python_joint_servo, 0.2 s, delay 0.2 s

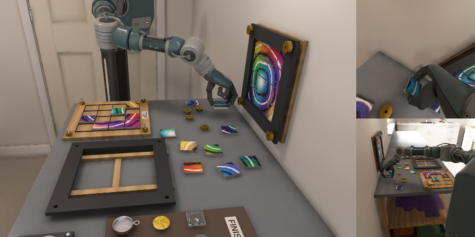R joints 75 40 -79 61 95 -49 -25, 709 -200 51, 1 2 -100, 78 63 2, 43, tips 16 21 124, 23 79 125, 7 79 125, -10 42 56, -22 42 51. Torso joints 665. Base. Camera 1138 -1023 452, -53 71 -46, 79 61 2
arm.servo_j([1.306, 0.701, -1.384, 1.063, 1.655, -0.861, -0.441])
arm.gripper.move(0.043)
arm.move_thumb(0.016, 0.021, 0.124)
arm.move_index(0.023, 0.079, 0.125)
arm.move_middle(0.007, 0.079, 0.125)
arm.move_ring(-0.010, 0.042, 0.056)
arm.move_little(-0.022, 0.042, 0.051)
torso.move(0.665)
base.move(0.000, 0.000, 0.000)

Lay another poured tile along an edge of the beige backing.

arm.servo_j([1.314, 1.044, -1.434, 1.537, 1.345, -0.784, 0.156])
arm.gripper.move(0.028)
arm.move_thumb(0.017, 0.036, 0.121)
arm.move_index(0.023, 0.072, 0.124)
arm.move_middle(0.006, 0.071, 0.124)
arm.move_ring(-0.010, 0.043, 0.055)
base.move(0.000, 0.000, -0.001)
